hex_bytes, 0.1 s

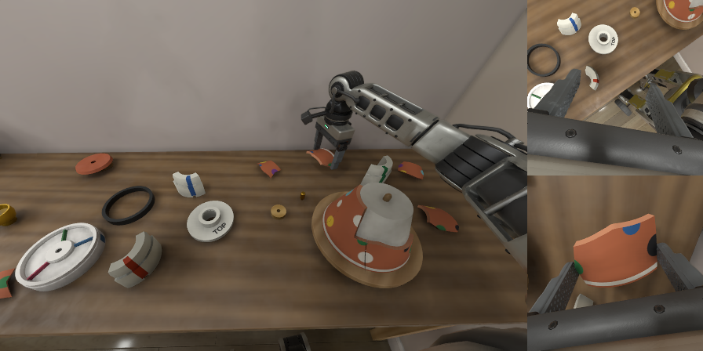R 198 359 465, 0 100 1, -30 -1 95, 95. L -255 27 92, 38 85 38, 71 0 -71, 79. Base. Head -10 44. Camera 432, 0 69 72, 100 0 0

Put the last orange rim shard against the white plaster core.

8007CC7667E88AB81E2C5800800800800800800476800800800800800
